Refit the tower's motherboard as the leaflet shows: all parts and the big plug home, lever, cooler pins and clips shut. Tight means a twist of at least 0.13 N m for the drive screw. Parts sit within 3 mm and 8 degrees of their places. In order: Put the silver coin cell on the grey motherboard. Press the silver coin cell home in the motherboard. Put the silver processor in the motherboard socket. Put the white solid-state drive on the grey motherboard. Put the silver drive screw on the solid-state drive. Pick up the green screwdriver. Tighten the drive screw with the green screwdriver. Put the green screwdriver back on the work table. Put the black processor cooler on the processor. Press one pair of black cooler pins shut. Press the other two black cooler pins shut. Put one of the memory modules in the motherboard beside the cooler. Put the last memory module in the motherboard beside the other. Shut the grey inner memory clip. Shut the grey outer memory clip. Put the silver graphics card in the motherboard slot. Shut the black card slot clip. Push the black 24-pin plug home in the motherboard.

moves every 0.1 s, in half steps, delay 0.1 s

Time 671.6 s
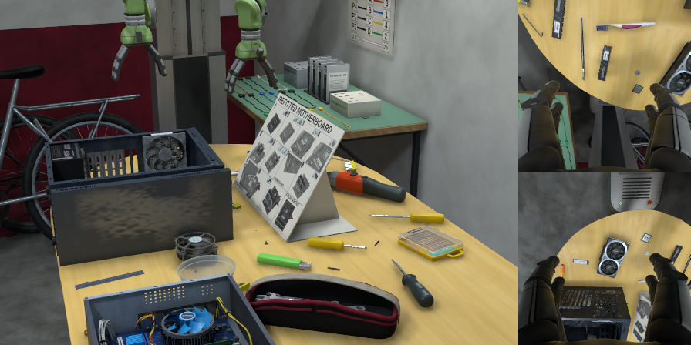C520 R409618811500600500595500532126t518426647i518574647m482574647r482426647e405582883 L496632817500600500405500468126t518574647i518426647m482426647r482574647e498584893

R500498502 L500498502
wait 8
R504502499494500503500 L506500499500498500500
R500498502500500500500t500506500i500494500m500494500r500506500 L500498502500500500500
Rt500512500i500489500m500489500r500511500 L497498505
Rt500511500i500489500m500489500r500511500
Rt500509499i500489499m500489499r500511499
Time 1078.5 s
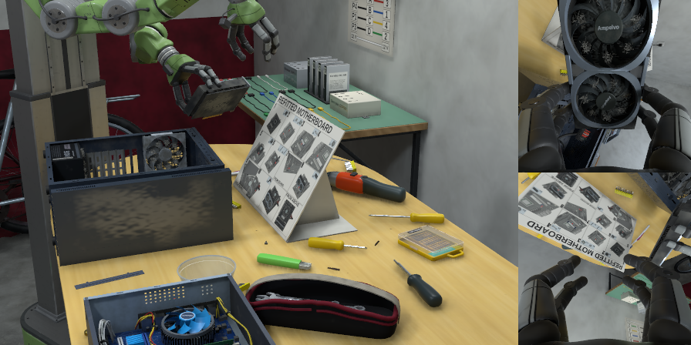C520 R501585716527593524423506564063t518458647i518536647m482537647r482463647e417561721 L466621739563556446545417467089t519554648i518449647m482450647r482554646e409604847

Re498504498 L580484423489514437500e496544444
L580484425491510439500
L575484432492506443500
L571482439493504448500
R498500502 L560482449494502456500
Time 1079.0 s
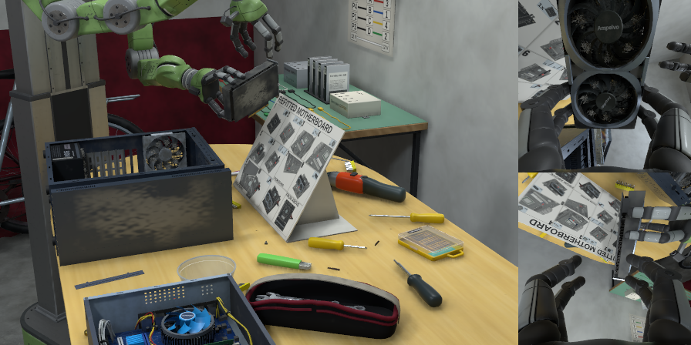C520 R502584716528593524425506565064t518459647i518539647m482540647r482460647e418561721 L488616719576511436491404473089t519554648i518449647m482449647r482554646e409614831

L550480459496502466500
L526488477499502480500
L507494493499500492500
hold
hold
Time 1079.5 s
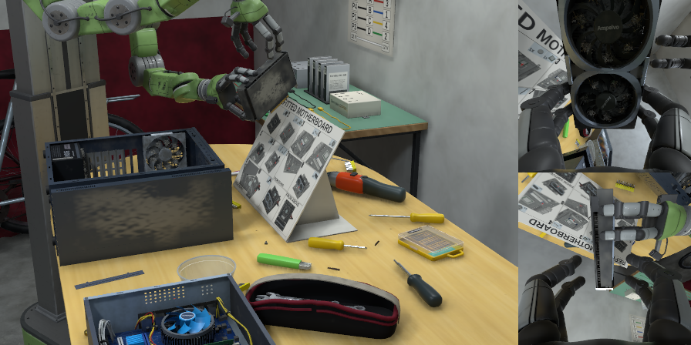C520 R502585716528593524425506565064t518459647i518539647m482540647r482460647e418561722 L498613711576494435472407476089t519554648i518449647m482449647r482554647e413617820

hold
hold
R496498499 L498498500502500498500
hold
L496496501
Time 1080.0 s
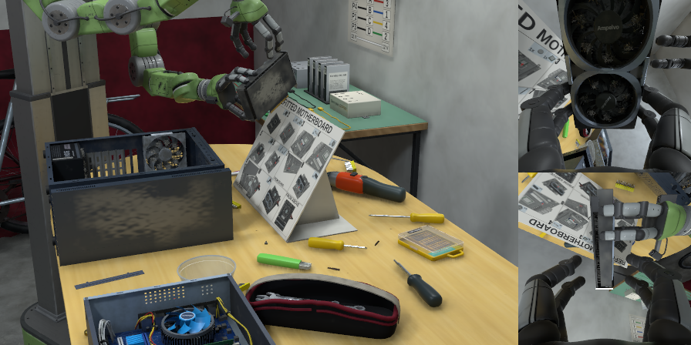C520 R502585716528593524425506565064t518459647i518539647m482540647r482460647e418561722 L498613711576494435471407475089t519554648i518449647m482449647r482554647e413617820

hold
R496498501
hold
B499499502
B498494508
B496488517
B495482527
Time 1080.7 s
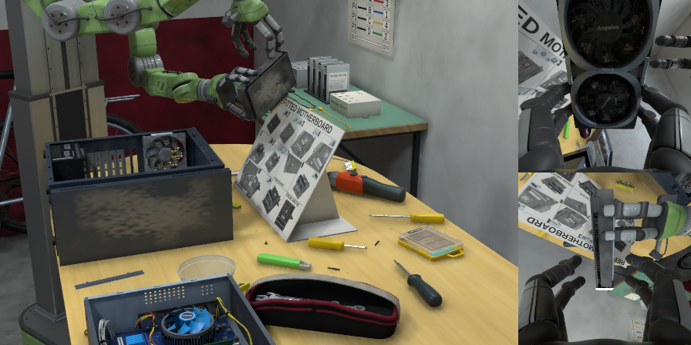C520 R502585718528593524423506564064t518459647i518539647m482540647r482460647e417561721 L498613713577494436472407475089t519554648i518449647m482449647r482554647e412617820

B493477536
B491471544
B490466552
R494498499 B489461559
B488458565
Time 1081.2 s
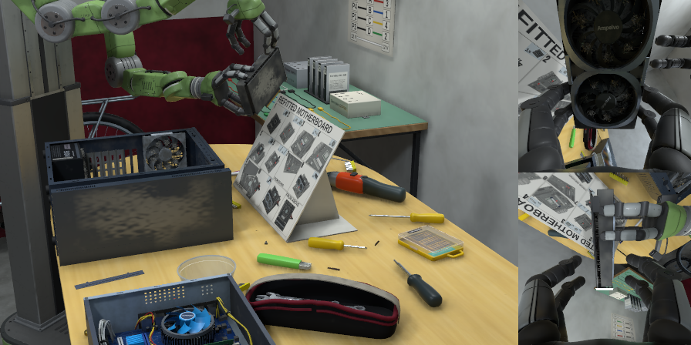C520 R499585732524593529414506551064t518459647i518539647m482540647r482460647e415561721 L495613726586494449476407471089t519554648i518449647m482449647r482554647e395617819

B487454570
B487451574
B487449577
B487448579
B486447581
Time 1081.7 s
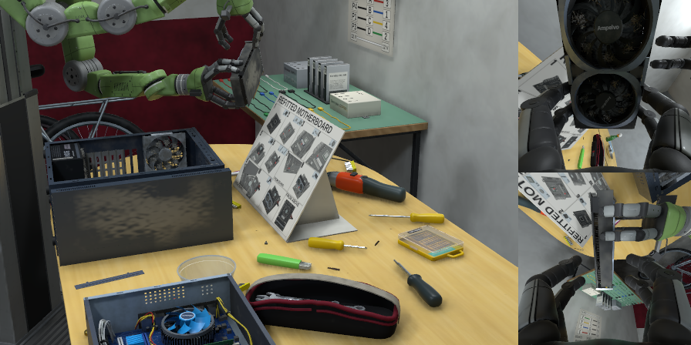C520 R489585753515593534403506525064t518459647i518539647m482540647r482460647e411561721 L487613747597494475485407465089t519554648i518449647m482449647r482554647e366617809

B486447581
B486448579
B486449576
B487452573
B488455569
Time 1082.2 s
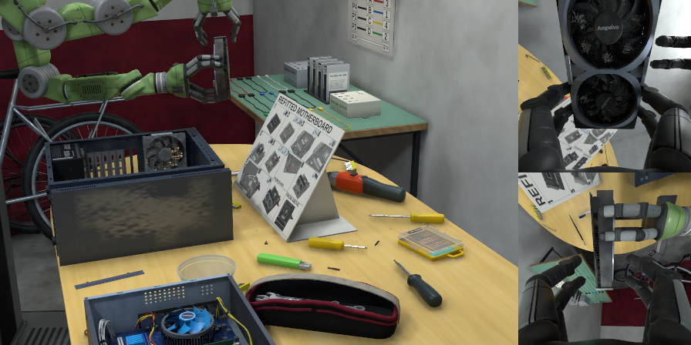C520 R471585773504593537400506495064t518459647i518539647m482540647r482460647e407561719 L471613767600494505496407462089t519554648i518449647m482450647r482554647e338617790

B489458564
B489462557
B490467550
B492473542
B493478534
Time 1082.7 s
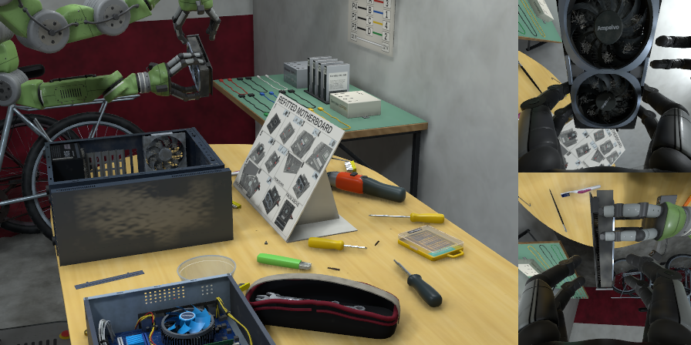C520 R456585783496593537404506474064t518459647i518539647m482540647r482460647e405561717 L457613777596494527505407462089t519554648i518449647m482450647r482554647e321617769

B495484525
B497489516
B499495508
B498495506
B495488511
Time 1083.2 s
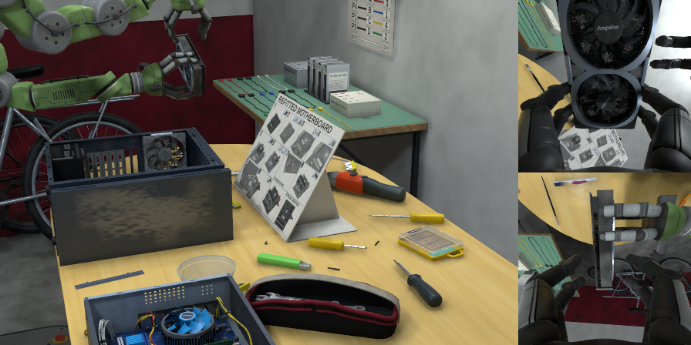C520 R450585786493593537406506467064t518459647i518539647m482540647r482460647e404561716 L452613780594494533507407463089t519554648i518449647m482450647r482554647e316617761

B491477520
B488466530
B485457537
R499496484502500500500 B482450544
R501498492 B480444549
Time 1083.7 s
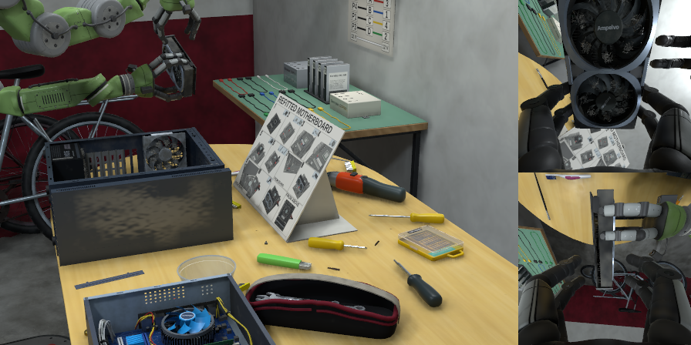C520 R441584782489593536410506457064t518459647i518539647m482540647r482460647e402561708 L444613776590494543511407464089t519554648i518449647m482450647r482554647e311617746

B480440553
B480438555
B479437556
B479438555
B480441553
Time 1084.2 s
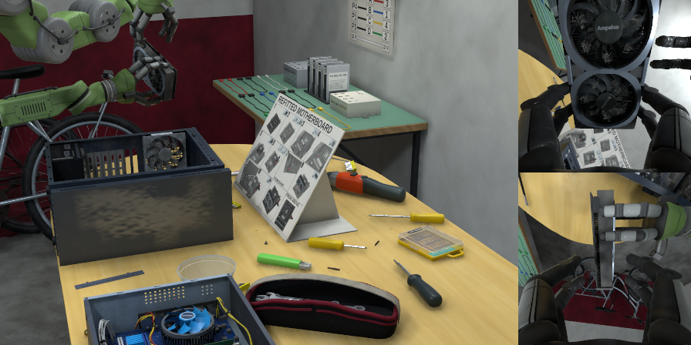C520 R425585771482593533421506440064t518459647i518539647m482540647r482460647e402561691 L429613765579494560518407467089t519554648i518449647m482449647r482554647e305617709

B481446549
B483452543
B486459536
B489467529
B492477521
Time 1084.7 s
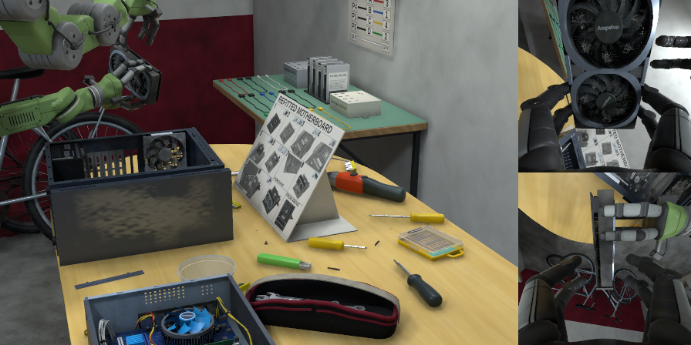C520 R414584758477593530432506427064t518459647i518539647m482540647r482460647e405561676 L419613754568494573523408470089t519554648i518449647m482450647r482554647e306617677

B495488511
hold
hold
hold
hold
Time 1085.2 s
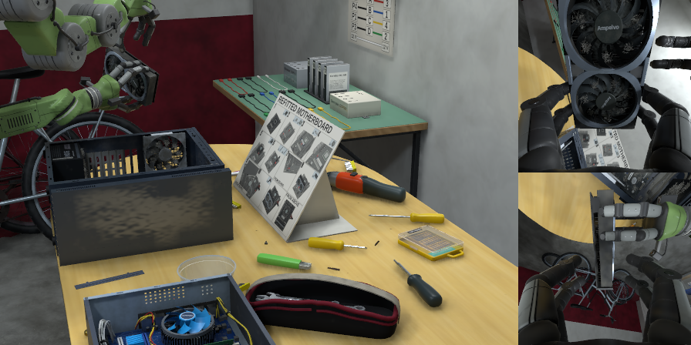C520 R412585757476593529434506425064t518459647i518539647m482540647r482460647e406561673 L417613753566494575524407471089t519554648i518449647m482450647r482554647e307617670

hold
hold
R492522501
R484548513
R483552517
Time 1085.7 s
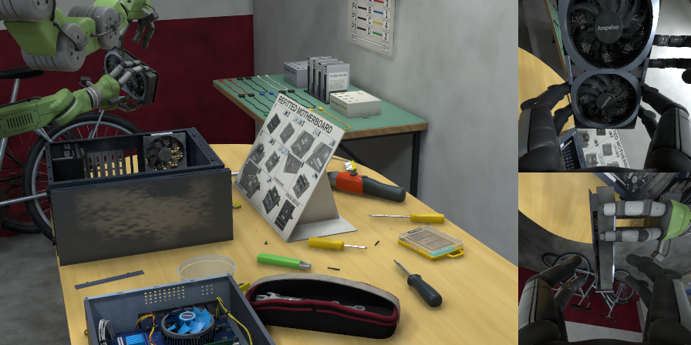C520 R411588758476593529434506425064t518459647i518539647m482540647r482460647e405562673 L417613752566494575524407471089t519554648i518449647m482450647r482554647e307617670

R486544515
R489534508
R492524503
R496510499
hold
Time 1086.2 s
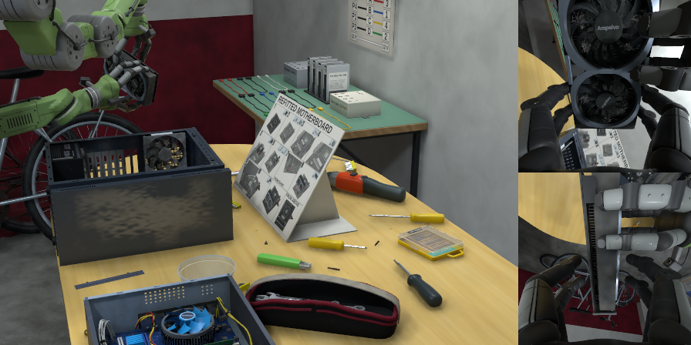C520 R408599762476593529434506425064t518459647i518539647m482540647r482460647e404567674 L417613753566494575524407471089t519554648i518449647m482450647r482554647e307617670

hold
R499498496
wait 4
R497498496
hold
hold
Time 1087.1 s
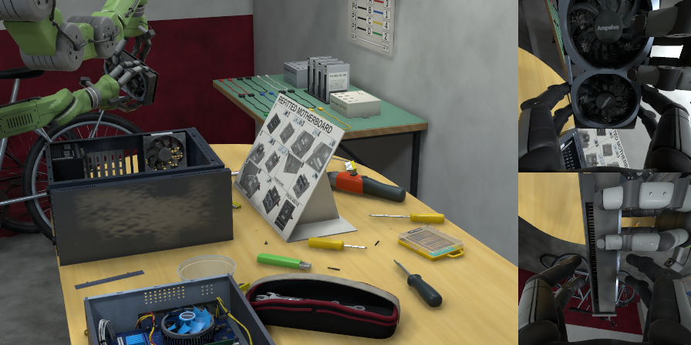C520 R408599762476593529434506425064t518459647i518539647m482540647r482460647e403568673 L417613753566494575524407471089t519554648i518449647m482450647r482554647e307617670

hold
Rt500505500i500495500m500495500r500505500
hold
Rt500505500i500495500m500495500r500505500
Rt500505500i500495500m500495500r500505500
Rt500505500i500495500m500495500r500505500
Rt500505500i500494500m500495500r500505500
